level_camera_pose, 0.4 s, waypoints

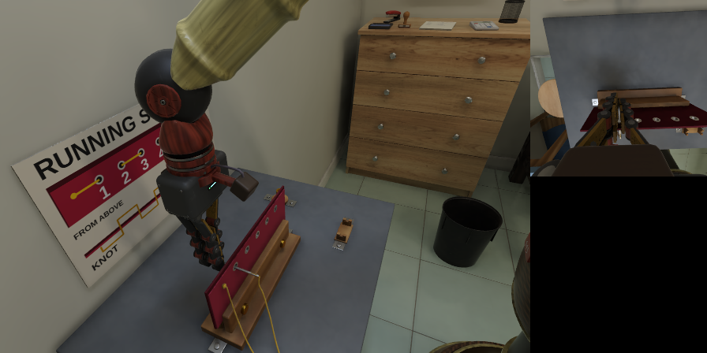R -106 385 337, 0 100 0, 44 0 90, 2. Camera 506, -3 57 82, 100 6 0
R473596334500600500544500590002

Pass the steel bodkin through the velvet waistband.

R460596342500600499546501589000
